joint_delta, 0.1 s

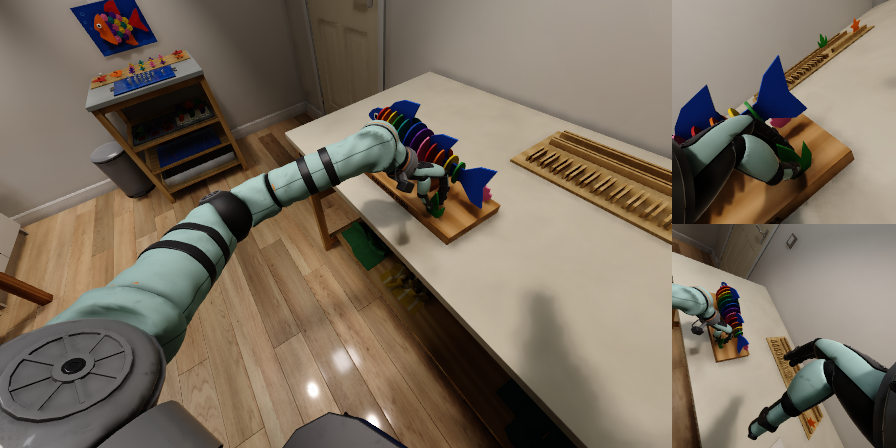R joints 154 62 -85 110 141 -109 116, 422 -60 1177, 0 0 -100, 100 0 0, 81, tips 13 -11 103, 18 88 105, 3 89 106. L joints 66 47 -42 88 89 -65 32, 628 98 823, -6 -26 -96, -83 56 -10, 11, tips 13 -28 104, 17 -51 106, 4 -52 105. Torso joints 147. Base. Head 30 37. Camera 202 44 1251, 51 40 -76, 48 -87 -13

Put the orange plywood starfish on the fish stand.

Rt500500499i500501500m500499500 L515516506508524481510501t500500500i500500500m500500500 B500500500
